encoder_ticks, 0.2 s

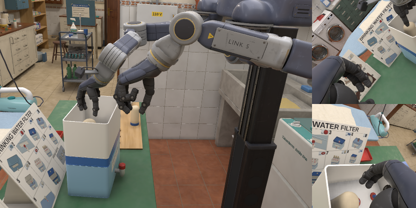R joints -11 83 -94 60 53 -102 119, 543 41 343, 1 0 -100, 66 -75 0, 53, tips 14 12 125, 24 81 126, 7 81 126, -10 41 63, -21 40 57. L joints 98 93 -77 118 98 -63 1, 391 325 470, 0 -1 -100, -94 35 0, 20, tips 15 -30 124, 24 -65 126, 6 -65 126, -10 -40 66, -21 -39 59. Torso joints 820. Base. Camera 418 972 740, -11 -92 -37, -99 10 6
1927,2992,980,2734,2654,892,3402,53,14,12,125,24,81,126,7,81,126,-10,41,63,-21,40,57,3165,3104,1168,3396,3165,1335,2062,20,15,-30,124,24,-65,126,6,-65,126,-10,-40,66,-21,-39,59,820,0,0,2048

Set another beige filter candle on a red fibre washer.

1937,2982,1048,2756,2601,852,3359,53,15,13,125,24,80,126,7,81,126,-10,41,65,-21,40,59,3164,3104,1169,3395,3166,1334,2062,20,15,-30,124,24,-65,126,6,-65,126,-10,-40,66,-21,-39,59,820,0,0,2048
